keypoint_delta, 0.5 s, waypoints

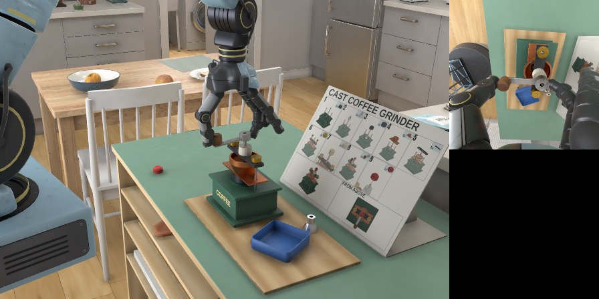R 18 441 1128, 0 100 0, 89 0 45, 95, tips 0 -61 176, 30 110 169, 0 58 178, -30 112 167. Camera 1445, 0 39 92, 100 0 0

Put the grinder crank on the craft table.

R507470533513500508487500493t500516500i500491505m500474498r500485508
